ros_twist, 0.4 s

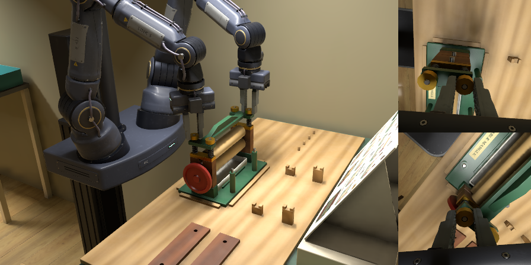R 401 -125 206, 0 0 -100, 69 73 0, 23. L 452 105 205, 0 0 -100, 100 3 0, 23. Base. Camera 995 -989 691, -50 76 -42, 84 54 -5

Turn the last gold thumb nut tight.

right_twist: {linear: {x: 0.000, y: 0.000, z: -0.001}, angular: {x: 0.01, y: 0.02, z: -2.10}}
right_gripper: {position: 0.012}
left_twist: {linear: {x: 0.001, y: 0.001, z: -0.001}, angular: {x: 0.00, y: -0.01, z: -2.10}}
left_gripper: {position: 0.012}
cmd_vel: {linear: {x: 0.000, y: 0.000}, angular: {z: 0.000}}
